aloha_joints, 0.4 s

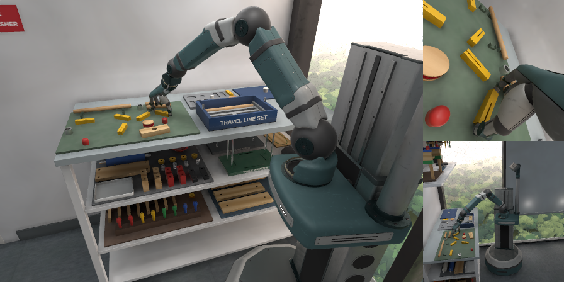R joints 47 34 88 19 -17, 509 -479 26, -10 -15 -98, 83 -55 0, 46, tips 14 4 124, 15 87 125, 7 43 66. Torso joints 472. Base. Camera 378 573 460, -7 -87 -49, -100 8 1
[0.824, 0.602, 1.540, 0.333, -0.298, 0.48, 0.014, 0.004, 0.124, 0.015, 0.087, 0.125, 0.007, 0.043, 0.066, 0.472, 0.000, 0.000, 0.000]

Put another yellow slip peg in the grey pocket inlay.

[0.835, 0.597, 1.550, 0.342, 0.001, 0.33, 0.015, 0.010, 0.125, 0.015, 0.081, 0.126, 0.006, 0.043, 0.066, 0.471, 0.000, 0.000, 0.000]
